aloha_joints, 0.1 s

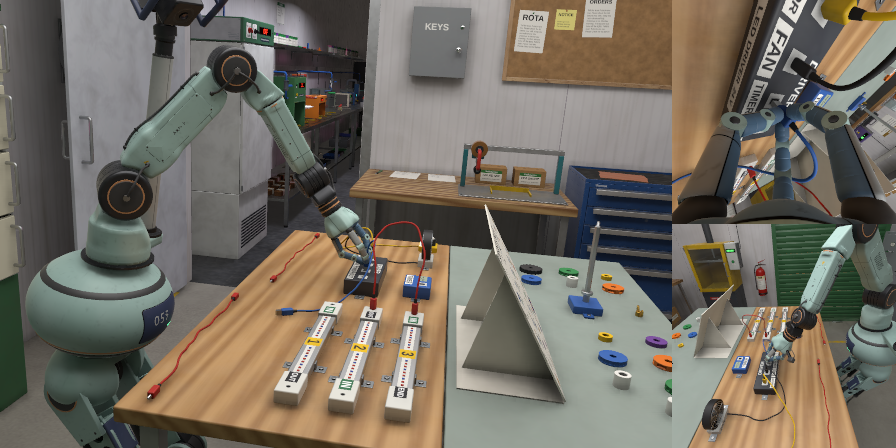R joints -36 28 113 -92 22 119, 502 278 76, 60 4 -80, 80 0 60, 8, tips 0 -9 145, 12 5 145, -13 5 145. Torso joints 276. Base. Camera 754 -1245 561, -21 95 -25, 97 23 5
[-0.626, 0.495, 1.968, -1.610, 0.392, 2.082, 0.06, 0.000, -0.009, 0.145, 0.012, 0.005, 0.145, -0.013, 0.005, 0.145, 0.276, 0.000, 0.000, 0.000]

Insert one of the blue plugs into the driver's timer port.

[-0.625, 0.502, 1.967, -1.628, 0.391, 2.101, 0.00, 0.000, -0.004, 0.142, -0.009, 0.000, 0.133, 0.008, 0.000, 0.132, 0.276, 0.000, 0.000, 0.000]
